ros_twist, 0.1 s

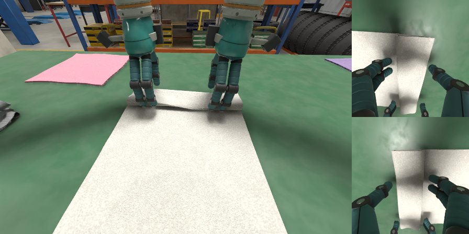R 469 -93 859, -1 8 -100, -100 6 2, 76, tips 0 -47 145, 12 46 146, -12 46 147. L 482 57 859, -2 -8 -100, 100 -9 -1, 76, tips 0 47 145, 12 -46 146, -12 -46 146. Base. Head 0 43. Camera 191 0 1037, 73 0 -68, 0 -100 0

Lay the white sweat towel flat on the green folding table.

right_twist: {linear: {x: 0.012, y: 0.002, z: -0.028}, angular: {x: 0.00, y: 0.13, z: 0.00}}
right_gripper: {position: 0.076}
right_thumb: {thumb_x: 0.000, thumb_y: 0.000, thumb_z: 0.000}
right_index: {index_x: 0.000, index_y: 0.000, index_z: 0.000}
right_middle: {middle_x: 0.000, middle_y: 0.000, middle_z: 0.000}
left_twist: {linear: {x: 0.007, y: 0.000, z: -0.025}, angular: {x: -0.01, y: 0.13, z: 0.00}}
left_gripper: {position: 0.077}
left_thumb: {thumb_x: 0.000, thumb_y: 0.000, thumb_z: 0.000}
left_index: {index_x: 0.000, index_y: 0.000, index_z: 0.000}
left_middle: {middle_x: 0.000, middle_y: 0.000, middle_z: 0.000}
cmd_vel: {linear: {x: 0.000, y: 0.000}, angular: {z: 0.00}}
head: {pan: 0.00, tilt: 0.00}
